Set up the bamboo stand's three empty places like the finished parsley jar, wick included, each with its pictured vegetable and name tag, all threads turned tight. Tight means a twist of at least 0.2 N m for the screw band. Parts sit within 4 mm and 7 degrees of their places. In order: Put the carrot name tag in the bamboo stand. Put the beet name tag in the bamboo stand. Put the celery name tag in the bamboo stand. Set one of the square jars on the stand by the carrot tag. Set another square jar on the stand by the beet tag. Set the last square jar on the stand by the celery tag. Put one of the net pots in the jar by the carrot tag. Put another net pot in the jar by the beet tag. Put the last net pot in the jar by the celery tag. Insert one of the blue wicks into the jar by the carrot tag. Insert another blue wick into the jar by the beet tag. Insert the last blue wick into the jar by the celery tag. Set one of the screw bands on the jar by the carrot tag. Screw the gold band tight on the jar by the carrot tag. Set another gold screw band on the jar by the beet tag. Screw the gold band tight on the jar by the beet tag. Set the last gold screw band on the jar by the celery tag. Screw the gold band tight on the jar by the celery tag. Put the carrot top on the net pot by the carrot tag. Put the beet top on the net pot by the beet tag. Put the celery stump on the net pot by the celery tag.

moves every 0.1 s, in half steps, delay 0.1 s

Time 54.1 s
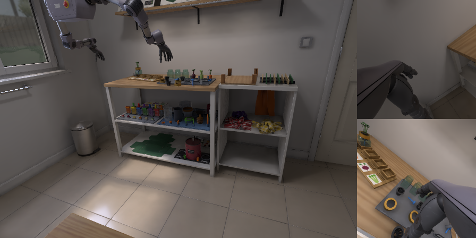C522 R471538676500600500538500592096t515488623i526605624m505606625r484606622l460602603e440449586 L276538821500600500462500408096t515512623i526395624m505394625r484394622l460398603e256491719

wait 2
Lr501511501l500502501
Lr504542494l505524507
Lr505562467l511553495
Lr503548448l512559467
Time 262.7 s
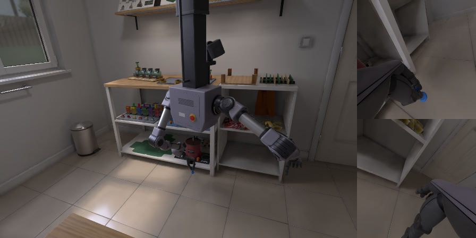C522 R681713524500600500568500574096t515488623i526605624m505606625r484606622l460602603e621624451 L520762605513595472410500457000t515462624i521445626m505449625r488458557l472460553e456665559

Lt501495499i500505498m500500499r500501502l500501501
hold
hold
R500498500 L500498500
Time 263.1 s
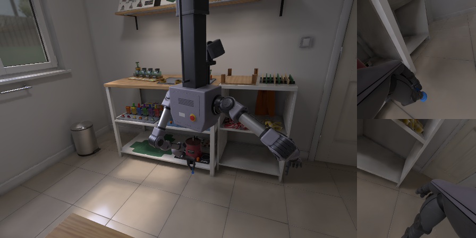C522 R681713524500600500568500574096t515488623i526605624m505606625r484606622l460602603e621624451 L520763605513595472410500457000t515462625i521445626m505449624r488459559l473461554e456665559

R500494500e500494500 L500494500
R500488500e498488501 L500488500e498486501
R500480500e498482501 L500480500e499480503
R500472500e500474500 L500474500e499472503
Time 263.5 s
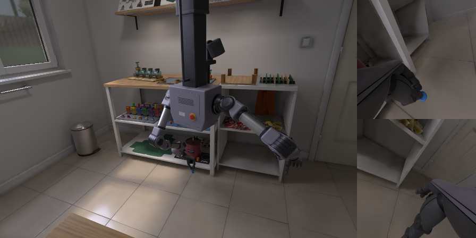C522 R681711524500600500568500574096t515488623i526605624m505606625r484606622l460602603e621622451 L520761605513595472410500457000t515462625i521445626m505449624r488459559l473461554e455664559

R500466500e500466500 L500466500e499466503
R500460500e502458499 L500460500e498460501
R500454500e507448501 L500456500e497458499
R500446500e516430501 L500448500e496454497
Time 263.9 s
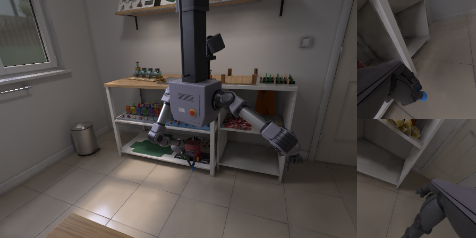C522 R681702525500600500568500574096t515488623i526605624m505606625r484606622l460602603e621612451 L520752605513595472410500457000t515462625i521445626m505449624r488459559l473461554e455655559

R499448498e516430501 L500448500e496454497
R499452498e510440502 L502452499e497454499
R499458498e500456500 L500458500e500458500
R500458500e497460499 L500458500e501458502
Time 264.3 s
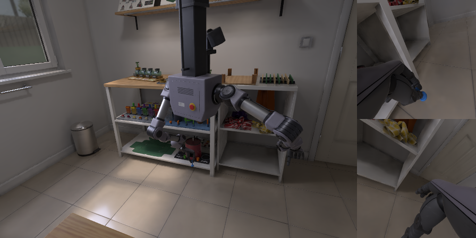C522 R681693524500600500568500574096t515488623i526605624m505606625r484606622l460602603e624602451 L520743605513595472410500457000t515462625i521445626m505449624r488459559l473461554e455647558

R500458500e497460499 L498456501e499456503
R500456500e500456500 L500456500e498456501
R500456500e503452501 L500456500e498456501
R500456500e500456500 L502458499e500458500
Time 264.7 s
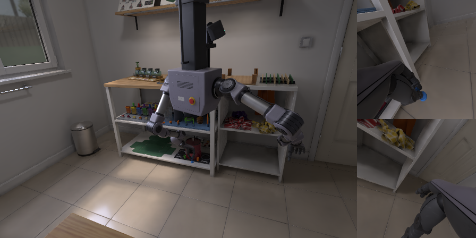C522 R681684524500600500568500574096t515488623i526605624m505606625r484606622l460602603e623593451 L520734605513595472410500457000t515462625i521445626m505449624r488459559l473461554e455638558

R500456500e500456500 L500458500e500456500
R498458501e497462499 L500458500e501458502
R500456500e503454501 L500456500e498456501
R500456500e500456500 L500456500e498456501
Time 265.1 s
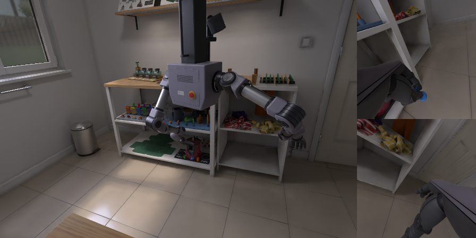C522 R680675524500600500568500574096t515488623i526605624m505606625r484606622l460602603e623584451 L520725605513595472410500457000t515462625i521445626m505449624r488459559l473461554e455629558

R502458499e497462499 L500458500e499456503
R500456500e500456500 L500458500e498458501
R498456501e500454500 L500456500e500456500
R500458500e500458500 L500456500e500456500
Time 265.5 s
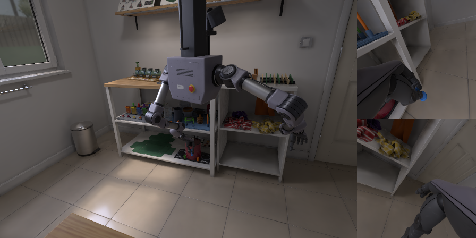C522 R681665524500600500568500574096t515488623i526605624m505606625r484606622l460602603e623575451 L520715605513595472410500457000t515462625i521445626m505449624r488459559l473461554e455620558

R500460500e500460500 L500460500t501494498m500499501e500460500
R500458500e500458500 L500458500e498458501
R500458500e497462499 L500460500e501458502
R500456500e500454500 L500456500e500456500
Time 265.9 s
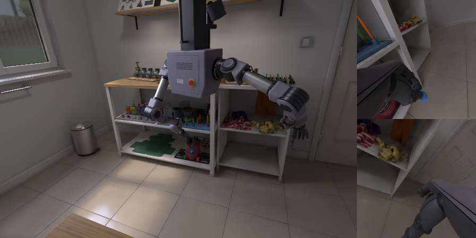C522 R681657524500600500568500574096t515488623i526605624m505606625r484606622l460602603e623566451 L520707605513595472410500457000t515461624i521445626m505448625r488459559l473461554e455611558

R500458500e500456500 L500458500e498458501
R499460498e497460499 L500458500e498458501
R500458500e500458500 L500458500e500458500
R500458500e500460500 L500458500t502495499m500501500e501458502
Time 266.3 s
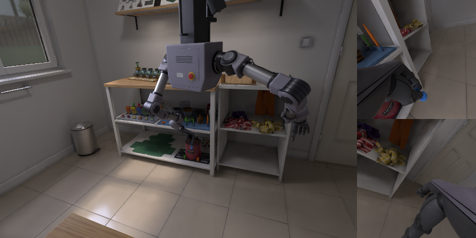C522 R681648524500600500568500574096t515488623i526605624m505606625r484606622l460602603e623557451 L520698605513595472410500457000t515461624i521445626m505448625r488459559l473461554e455602558

R500458500e500458500 L500458500e500458500
R500458500e500456500 L500458500i499506498e500458500
R500458500e500456500 L500456500t501494498e498458501
R500458500e500460500 L500460500e501458502
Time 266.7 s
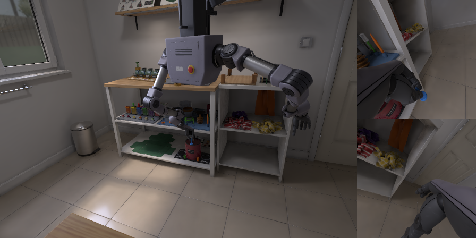C522 R681638524500600500568500574096t515488623i526605624m505606625r484606622l460602603e623546451 L520688605513595472410500457000t515462625i521445626m505449625r488459559l473461554e455591558

R500458500e500458500 L500460500e501458502
R500456500e500456500 L500456500e500456500
R500456500e500456500 L500456500e500456500
R500458500e498460501 L500458500r500499499e500458500
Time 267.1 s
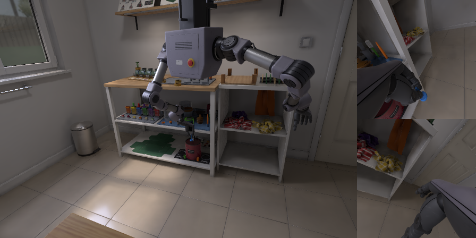C522 R681629524500600500568500574096t515488623i526605624m505606625r484606622l460602603e623537451 L520679605513595472410500457000t515462624i521445626m505449625r488459559l473461554e455583558

R500458500e500458500 L500458500l500500499e500458500
R500460500e500460500 L500460500t502493498e500460500
R500462500e495468498 L500462500m500501499e501460502
R500468500e484484499 L500466500e503462505
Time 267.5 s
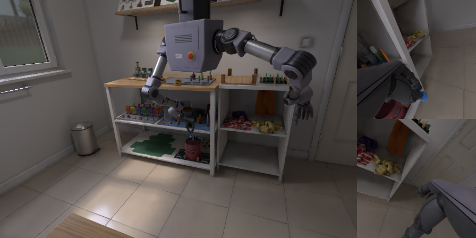C522 R681622524500600500568500574096t515488623i526605624m505606625r484606622l460602603e623531451 L520672605513595472410500457000t515461624i521445626m505449625r488458559l473461553e455576558

R500474500e481492498 L500474500i499507498r500500499l500499500e503468505
R498482501e489492501 L500482500e502478504
R500490500e497492499 L500490500t501493498e501488502
Ll500500499
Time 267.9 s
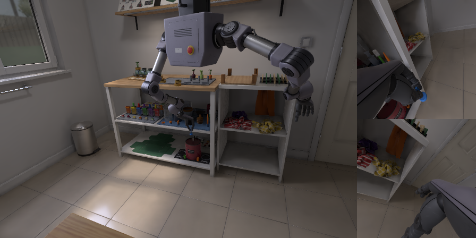C522 R680617524500600500568500574096t515488623i526605624m505606625r484606622l460602603e620528451 L520667605513595472410500457000t515462624i521445626m505449624r488458558l472460553e456569559

hold
L500498500
R500498500
hold
L500498500
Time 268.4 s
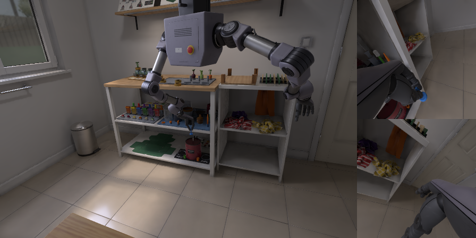C522 R681617524500600500568500574096t515488623i526605624m505606625r484606622l460602603e621528451 L520667605513595472410500457000t515462624i521446626m505449624r488458558l472461552e456569559

R500494500e500496500 L500494500
R500488500e500490500 L500488500
R500480500e500482500 L500482500e500482500
R500474500e500476500 L500474500e498476501
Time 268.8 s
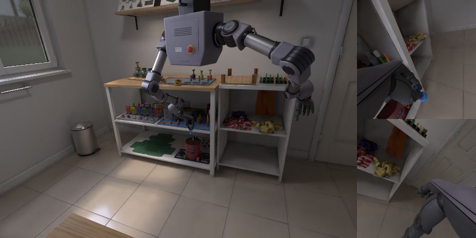C522 R680615524500600500568500574096t515488623i526605624m505606625r484606622l460602603e621526451 L520665605513595472410500457000t515462624i521446626m505449624r488458558l472461552e456568559

R500468500e500470500 L500468500e498468501
R500462500e500462500 L500460500e500460500
R500454500e504450500 L500454500e500458500
R500448500e512436501 L500450500e497454499
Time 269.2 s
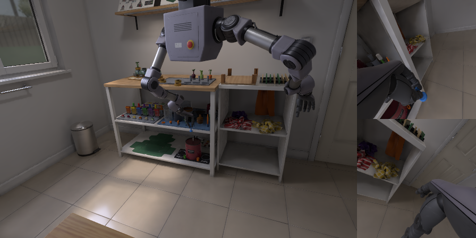C522 R681609524500600500568500574096t515488623i526605624m505606625r484606622l460602603e621520451 L520659605513595472410500457000t515462624i521446626m505449624r488458558l472461552e455561559

R500444500e519426502 L500446500e496452497
R500450500e512436501 L500450500e497454499
R500456500e503454501 L500456500e500456500
R500456500e503452501 L500454500e500456500
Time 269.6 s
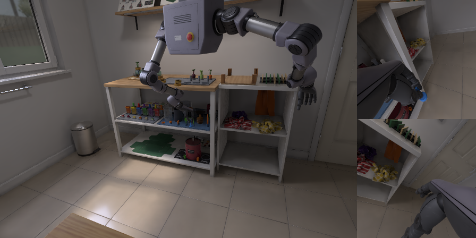C522 R681598524500600500568500574096t515488623i526605624m505606625r484606622l460602603e623506451 L520648605513595472410500457000t515462624i521446626m505449624r488458558l472461552e455552558

R499458498e497458499 L500458500e501458502
R499454498e503452501 L502454499e500456500
R500454500e503450501 L500454500m500500501e498454501
R500456500e500456500 L500456500e498456501
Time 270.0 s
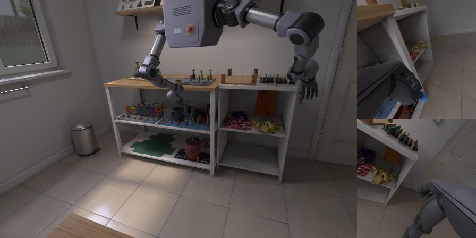C522 R681589524500600500568500574096t515488623i526605624m505606625r484606622l460602603e623497451 L520639605513595472410500457000t515462624i521446626m505449624r488458558l472461552e455542558

R500456500e500456500 L500456500e498456501
R498458501e497460499 L500458500e501458502
R500458500e497462499 L500458500e501456502
R500456500e503456501 L500458500e498458501
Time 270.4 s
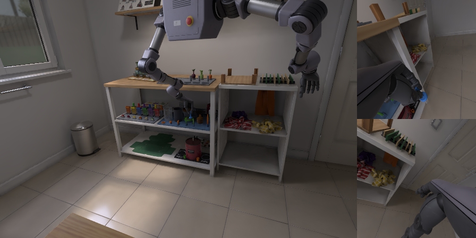C522 R680579524500600500568500574096t515488623i526605624m505606625r484606622l460602603e623486451 L520629605513595472410500457000t515462624i521445626m505449625r488458558l472461552e455531558

R500456500e503452501 L500454500e498456501
R500456500e500456500 L500456500e498458501
R500458500e496462500 L500458500e501458502
R500456500e503454501 L500456500e500456500
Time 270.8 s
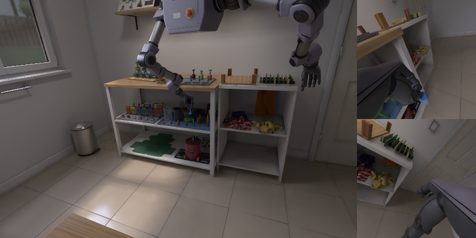C522 R681571524500600500568500574096t515488623i526605624m505606625r484606622l460602603e624479451 L520621605513595472410500457000t515462624i521445626m505449625r488458558l472461552e455524558

R500456500e503454501 L500456500e500456500
R500456500e500458500 L500458500e498456501
R500456500e500456500 L500458500e498458501
R500456500e500458500 L500456500e500456500
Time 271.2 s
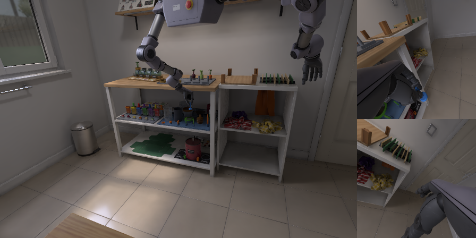C522 R681562524500600500568500574096t515488623i526605624m505606625r484606622l460602603e624470451 L520612605513595472410500457000t515462624i521445626m505449625r488458558l472461552e455515558

R502456499e500456500 L502454499e500456500
R500458500e497460499 L500456500e498456501
R500458500e502456499 L500458500e498458501
R500458500e497460499 L500458500e499458503
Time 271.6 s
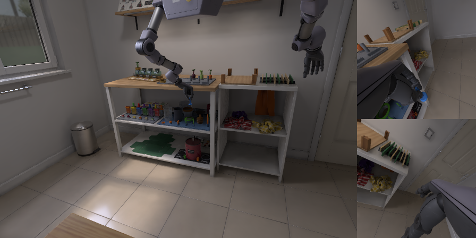C522 R681552524500600500568500574096t515488623i526605624m505606625r484606622l460602603e624458451 L520601605513595472410500457000t515462624i521445626m505449625r488458558l472461552e455504558

R500458500e497460499 L500458500t502493498m500501499e499456503
R498458501e497458499 L500458500e499458503
R500458500e500458500 L500458500e499458503
R500458500e503454501 L500458500e500458500
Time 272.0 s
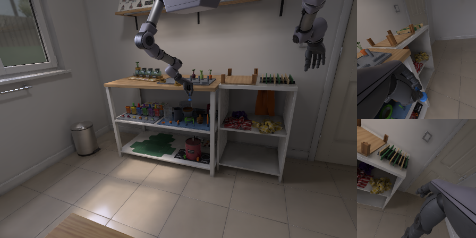C522 R681544524500600500568500574096t515488623i526605624m505606625r484606622l460602603e623452451 L520594605513595472410500457000t515462624i521446626m505449625r488458558l472461552e455497558

R500460500e500458500 L500460500e498460501
R500458500e500458500 L500460500e500458500
R500456500e498458501 L500458500e501456502
R500456500e498456501 L500454500e501454502
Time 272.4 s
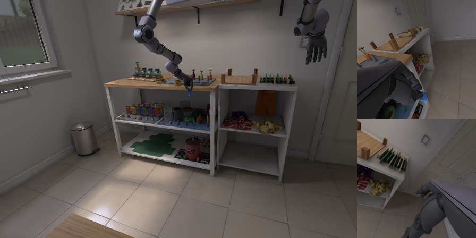C522 R681535524500600500568500574096t515488623i526605624m505606625r484606622l460602603e623443451 L520585605513595472410500457000t515462624i521446626m505449625r488458558l472461552e455489558

R500456500e500456500 L500454500e498456501
R500458500e497462499 L500458500e501458502
R500464500e486478498 L500466500e503460505
R500472500e479492499 L500472500e504464507
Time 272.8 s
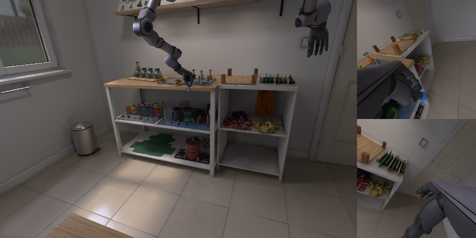C522 R681525524500600500568500574096t515488623i526605624m505606625r484606622l460602603e622434451 L520575605513595472410500457000t515462624i521446626m505449625r488458558l472461552e455477558

R498480501e487492500 L500478500e502474504
R500486500e496490500 L500484500e501484502
hold
hold
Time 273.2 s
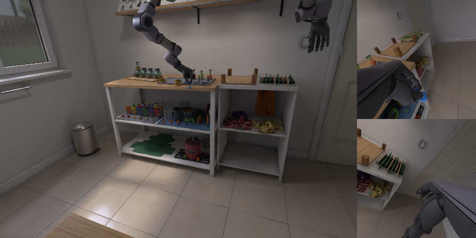C522 R680522524500600500568500574096t515488623i526605624m505606625r484606622l460602603e620433451 L520572605513595472410500457000t515462624i521446626m505449625r488458558l472461552e456474559

hold
hold
R500498500 L496490509502498504500
L492480520505496511500
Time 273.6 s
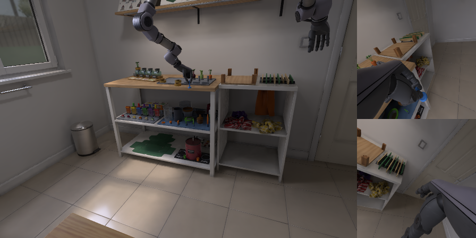C522 R681521524500600500568500574096t515488623i526605624m505606625r484606622l460602603e620433451 L520571605513595472410500457000t515462624i521446626m505449625r488458558l472461552e455474559

L487474536510492520500
L483472547513486525500
L478474554514480531500
L475478557515476535500
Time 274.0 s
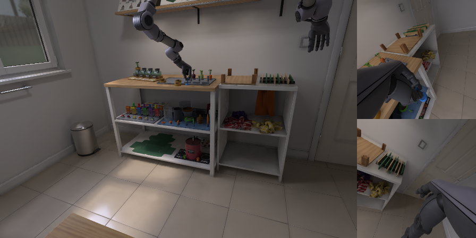C522 R680521524500600500568500574096t515488623i526605624m505606625r484606622l460602603e621432451 L516566613501598479414490450000t515462624i521446626m505449625r488458558l472461552e457473556

L477484556518472536500
L478486558518470536500
L478488558521470537500
L476492559523472537500
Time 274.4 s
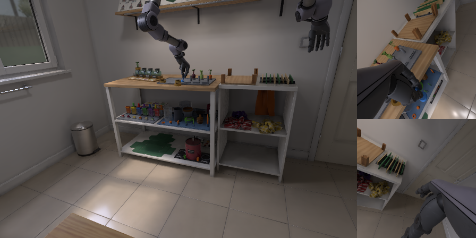C522 R681521524500600500568500574096t515488623i526605624m505606625r484606622l460602603e621432451 L510563625480597489430478432000t515462624i521446626m505449625r488458558l472461552e463474554

L478496558528474537500
L478498558531476538500
L477500556533480539500
L477502556535486538500
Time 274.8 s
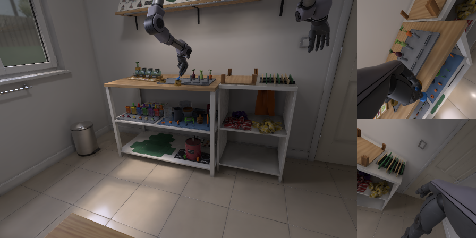C522 R681521524500600500568500574096t515488623i526605624m505606625r484606622l460602603e621432450 L504561640453588503452478415000t515462624i521446626m505449625r488458558l472461552e473479557

L479504556540494538500
L479506556542500539500
L477506552540508536500
L478506549539514532500
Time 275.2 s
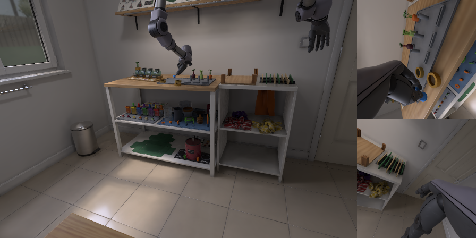C522 R681521524500600500568500574096t515488623i526605624m505606625r484606622l460602603e621432451 L498562652432569525457491410000t515462624i521446626m505449625r488458558l472461552e476483566

L481504539531516525500
L488504526522514516500
L494502514511508508500
L497500504504502503500
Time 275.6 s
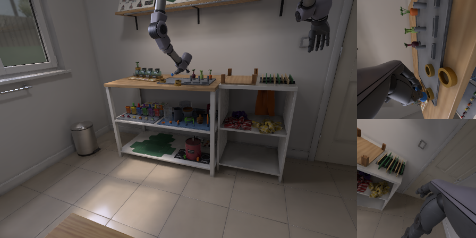C522 R680521524500600500568500574096t515488623i526605624m505606625r484606622l460602603e621432451 L495562658427554542450500413000t515462624i521446626m505449625r488458558l472461552e475485571

hold
hold
B500501499
B503507497
B509519492
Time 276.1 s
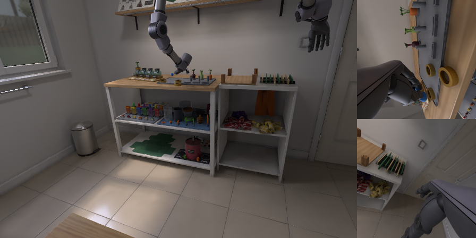C522 R680521524500600500568500574096t515488623i526605624m505606625r484606622l460602603e621432451 L495562658427553542450500413000t515462624i521446626m505449625r488458558l472461552e474485572

Lt500494498m500499500 B516533486
B522544481
B526552477
B528555476
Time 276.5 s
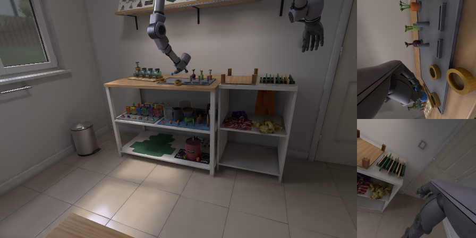C522 R674521532500600500571500571096t515488623i526605624m505606625r484606622l460602603e609432464 L494562674429553545446500416000t514462624i521446626m505448625r488458558l472461552e469485593

B528555476
B526551478
Lt503494498m500501499 B522545480
B516533485
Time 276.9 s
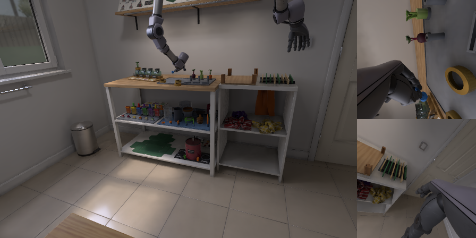C522 R665521545500600500575500566096t515488623i526605624m505606625r484606622l460602603e598432478 L495562697431553550441500419000t514462624i521446626m505448625r488458558l472461552e465485613

B510520491
hold
hold
hold
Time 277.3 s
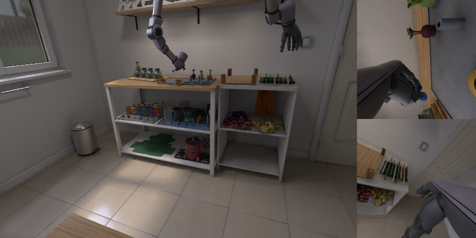C522 R661521551500600500577500564096t515488623i526605624m505606625r484606622l460602603e592432486 L495562709433553552439500421000t515462624i521446626m505449624r488458558l472461552e463485625

hold
hold
hold
L500520500
